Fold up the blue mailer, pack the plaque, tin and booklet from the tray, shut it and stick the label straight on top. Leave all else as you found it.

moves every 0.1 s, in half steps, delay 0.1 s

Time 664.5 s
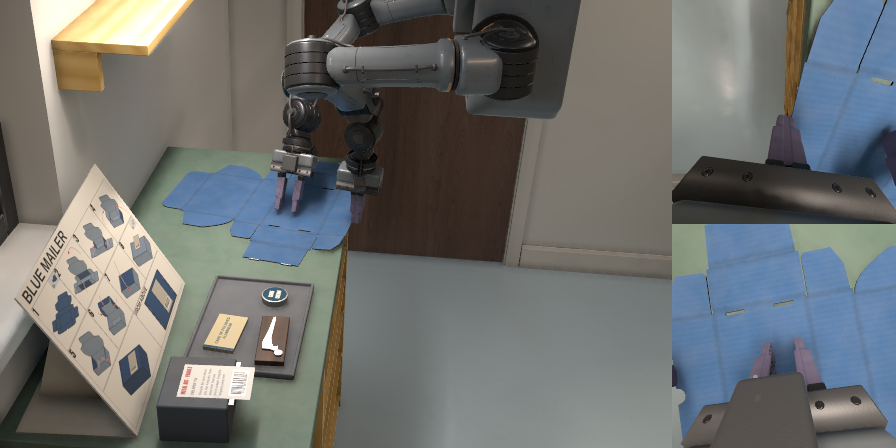C531 R480746672486587453403498525028e521660768 L520747665497600501403497525000e495636609

L482476505509500541500
L479474505511500545500
L476476505512498546500e511494577
R517526502 L476478505511498545500e521492602
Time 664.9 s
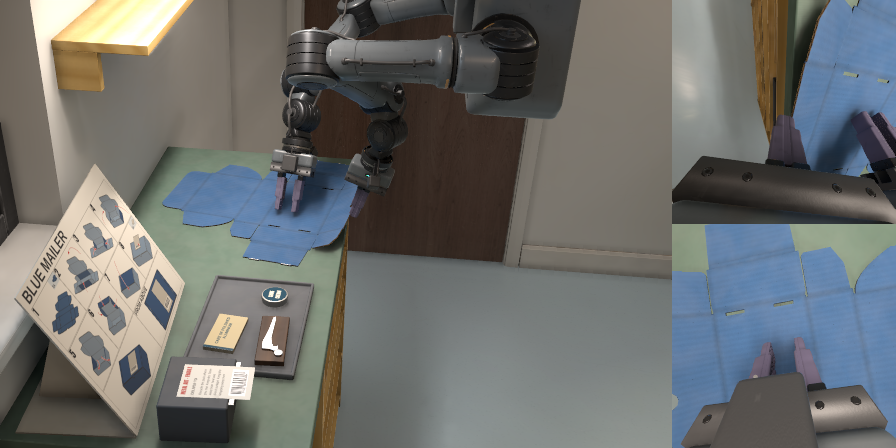C531 R480746672486587453403498525028e521660768 L518742665468594508409467523000e496635618

L475480507509500535500e524488589
L474482508507500522500e517480559
R514526502 L475484507503500511500e505478521
L476486505
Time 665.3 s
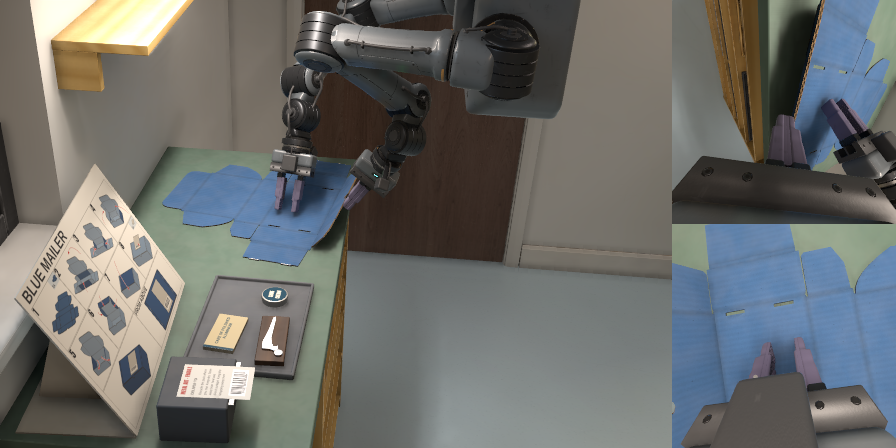C531 R480746672487587453403499525028e521660768 L514738667446583514419444520000e500632635

R513526504 L473488506
R510526504 L473492506
L473496506
R507526504 L472498507
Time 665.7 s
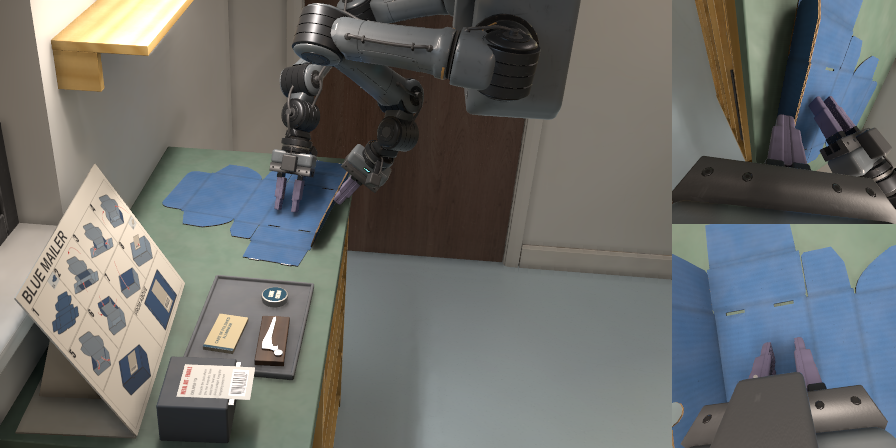C531 R480746672487587453403499524029e521660767 L509735668445582514420443520000e499629632

R506526505 L472502507
L473506506e490508472
R503526506 L475510504e492510474
R500526506 L476512505e493506483
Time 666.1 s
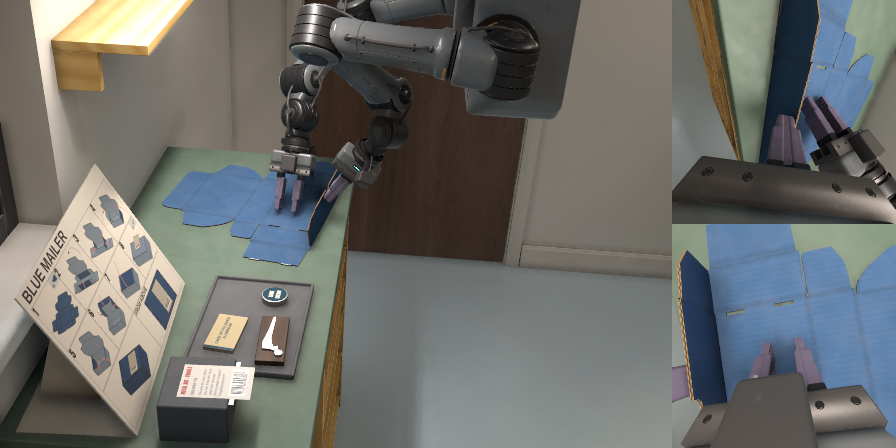C531 R480746672488587453403500524029e521660767 L503735669445582514420443520000e497628627

R499526507 L476514505e496506486
R497526506 L476516505
R496526507 L480518504e493516483
L483518504e495520482
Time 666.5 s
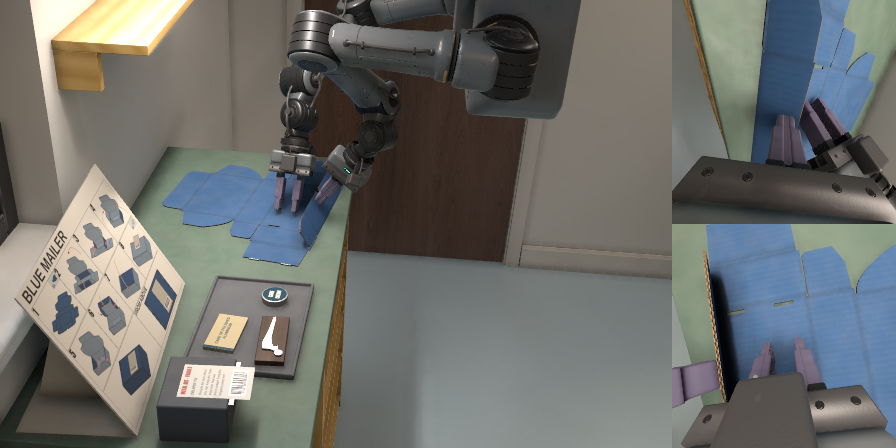C531 R480746672488587453403500524029e521660767 L498738671444582514421443520000e497629623

L486516504e495524479
L487514502500500500500e496524478
R499526507 L487516502e499524480
L487518502e499522483
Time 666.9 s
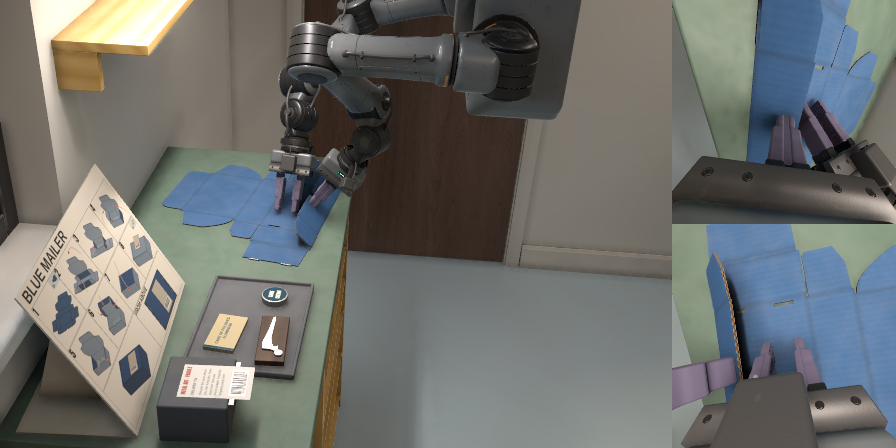C531 R480746672489587453403500524029e521660767 L496740671444582514421442520000e496634619

R500526506 L487516502e499514489
Le501510493
hold
L492512500
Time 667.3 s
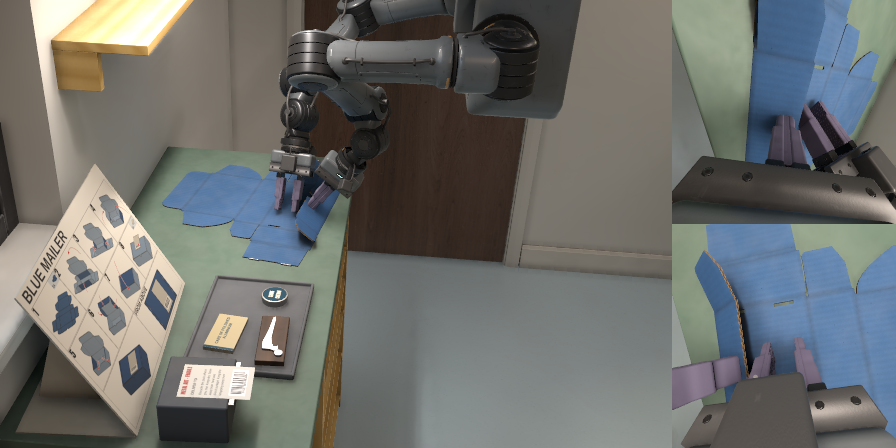C531 R480746672488587453403500524029e521659767 L495741671444582514421442520000e496636617

hold
hold
L494506500
L501490499497498489500
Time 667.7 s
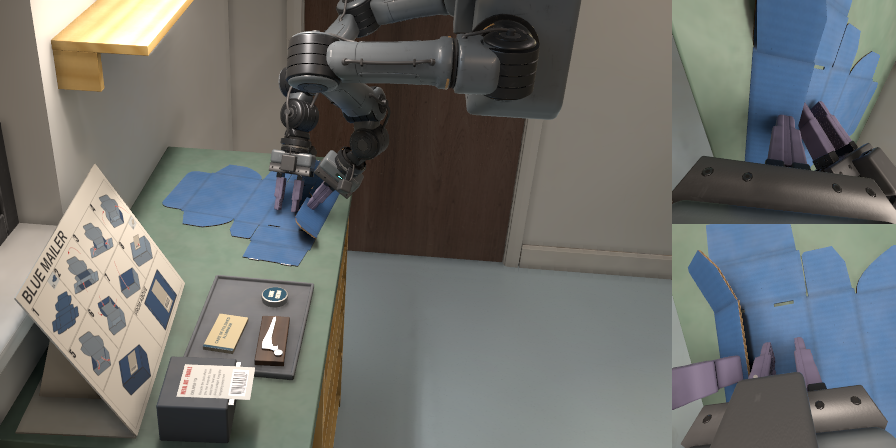C531 R480746672488587453403500524029e521660767 L495742672444582514421443520000e496636617

L510472495495498476500
L522464493494500471500
L536466490491500468540
L548474489491500465540e499470480
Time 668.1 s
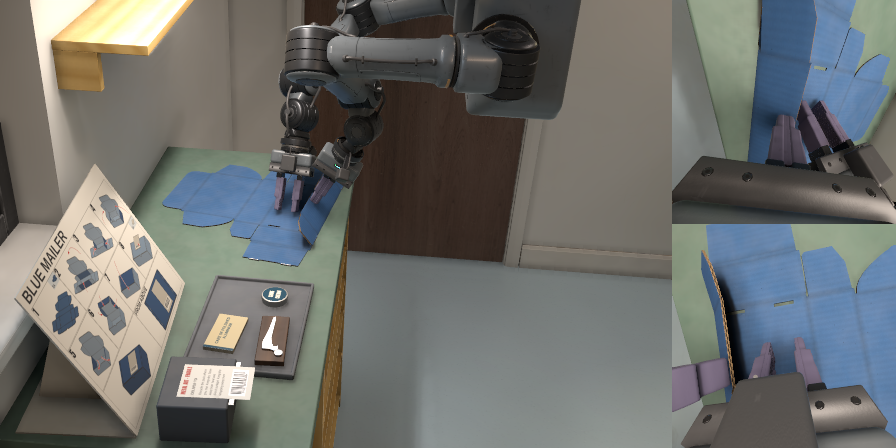C531 R480746672488587453403500524029e521660767 L497737671457590511413455521000e495631612

L549480490493500466540
L541478497494500473540
L529474507495500482540
L515482516497500492533
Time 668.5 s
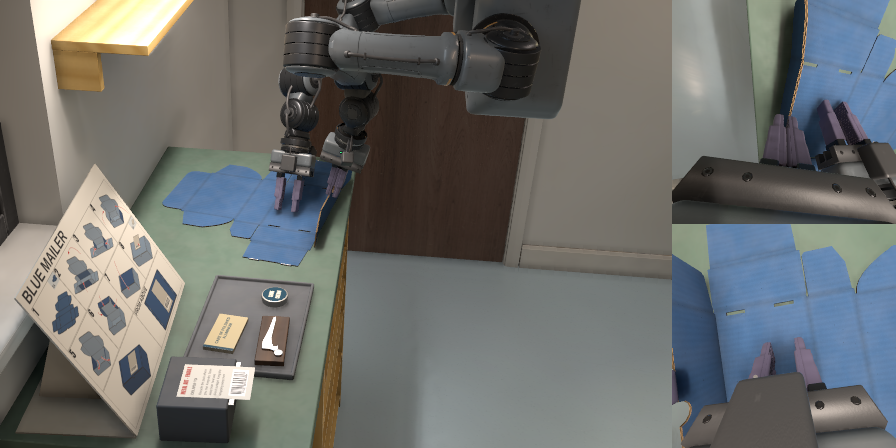C531 R480746672488587453403500524029e521659767 L507731669479598506405478523012e495626608

L507494522
L503500527
L501504525
L498514514
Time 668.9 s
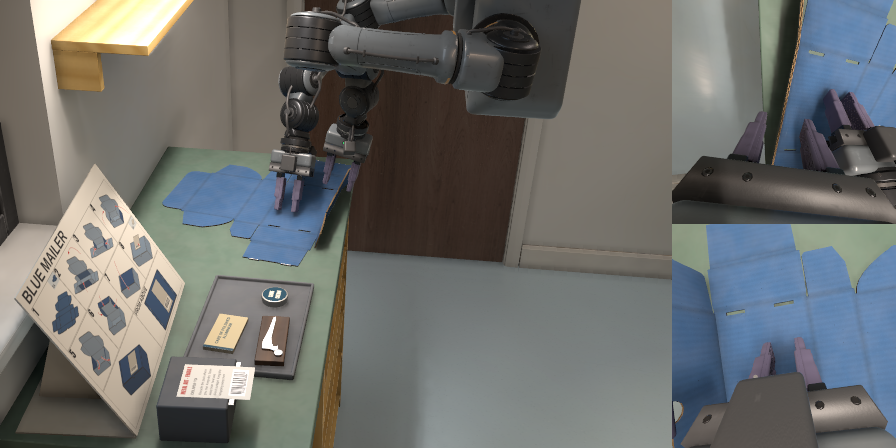C531 R480746672488587453403500524029e521659767 L509729673483598504405482524045e495625612

R500524506504500501471 L496526504
R500512506 L494532500
R499498510 L496530502
R500474527 L494530503
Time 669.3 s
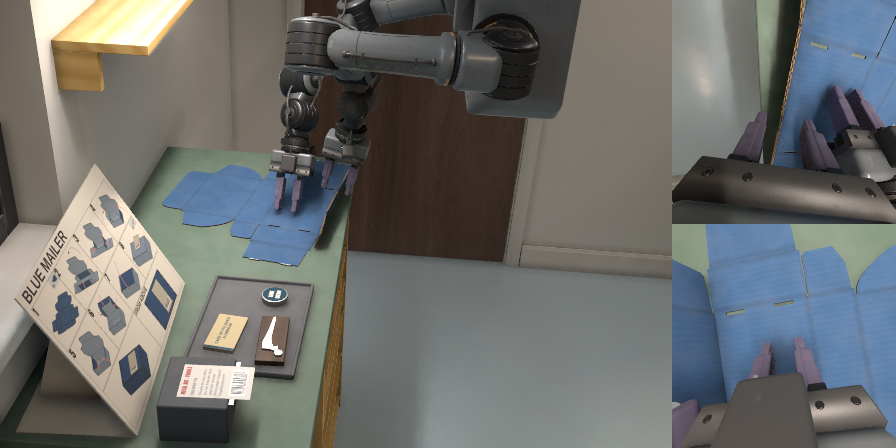C531 R480746672488588453403500524029e521659767 L509733675483598504405482524045e495629614

R499450543 L494530503500500500460
R499444555 L496518502500500500460
R500450559 L500506500500500500460
R501464547
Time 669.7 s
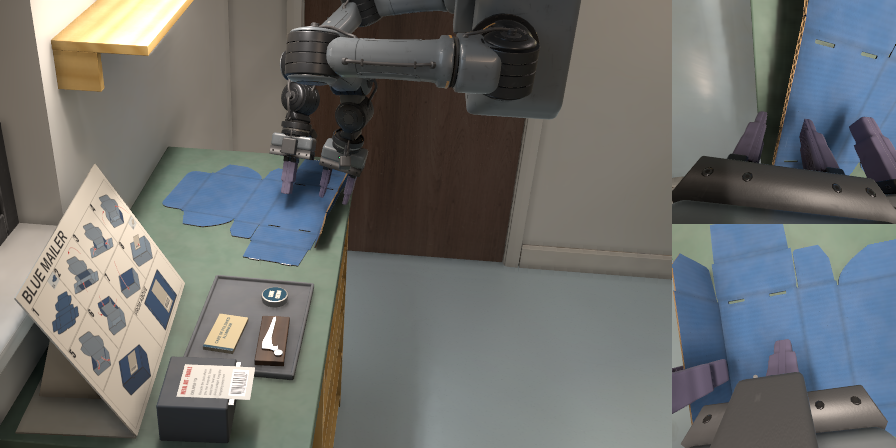C531 R480737681488588454403499524000e523654775 L507739676483598504405482524045e495633615

R500478530 L500502500500500500463
R501492514
hold
hold
